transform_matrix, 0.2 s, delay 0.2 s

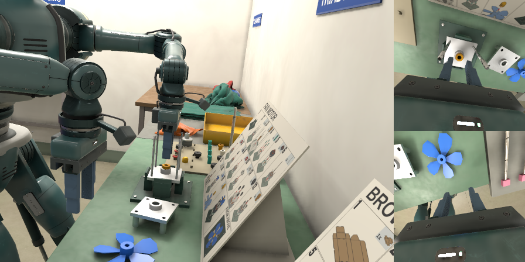R 361 -300 125, 1 1 -100, 1 -100 -1, 43. L 439 26 118, 1 0 -100, 11 -99 0, 30. Base. Camera 613 -819 421, -12 96 -27, 98 15 11
right matrix: 1.000 0.008 0.008 0.361 0.008 -1.000 0.007 -0.300 0.008 -0.007 -1.000 0.125; gripper: 0.043
left matrix: 0.994 0.108 0.008 0.439 0.108 -0.994 0.003 0.026 0.009 -0.002 -1.000 0.118; gripper: 0.030
base: 0.000 0.000 0.000

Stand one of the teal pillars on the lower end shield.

left matrix: 0.994 0.108 0.007 0.441 0.108 -0.994 0.004 0.029 0.007 -0.003 -1.000 0.184
